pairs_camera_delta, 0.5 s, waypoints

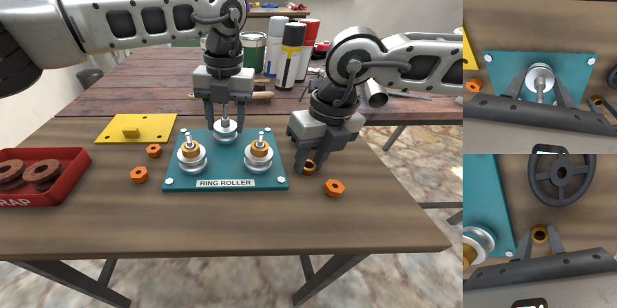R 159 23 393, 0 73 68, 98 -14 15, 31. L -14 -66 430, 0 73 68, 98 12 -13, 55. Base. Head 0 43. Camera 1100, 0 -73 -68

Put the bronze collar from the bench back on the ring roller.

R: position x=+38 y=-162 z=-27 grip=-31 | L: position x=+0 y=+0 z=-1 rotation rx=-0.1 ry=+0.0 rz=+0.0 grip=-10 | base forward=+0 left=+0 turn_left=+0.0
